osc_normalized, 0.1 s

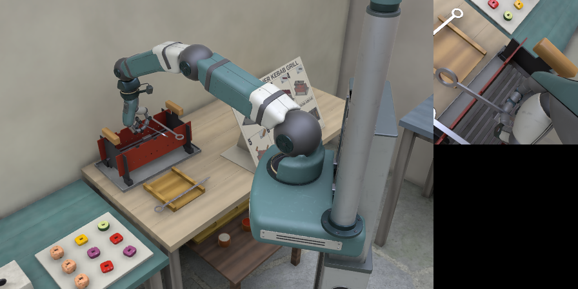R 603 -334 151, -39 -46 -80, 47 64 -61, 0, tips 17 37 106, 19 52 107, 7 44 67. Base. Camera 31 911 1042, 20 -79 -59, -97 -23 -2

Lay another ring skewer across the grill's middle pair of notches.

[-0.001, -0.001, -0.008, 0.001, -0.007, 0.008, 1.00, 0.000, 0.000, 0.000, 0.000, 0.000, 0.000, 0.000, 0.000, 0.000, 0.000, 0.000, 0.000]
